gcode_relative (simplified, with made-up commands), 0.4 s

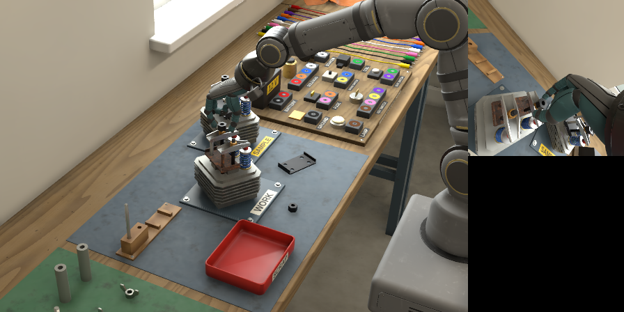R 560 -5 156, -1 0 -100, 100 2 -1, 15, tips 13 20 105, 13 59 105, 5 36 59. Base. Camera 9 1082 887, 36 -75 -55, -90 -44 2

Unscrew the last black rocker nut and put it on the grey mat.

G91 G1 X0.0 Y-0.8 Z0.3 A0.2 B-0.1 C-39.9 S15.5
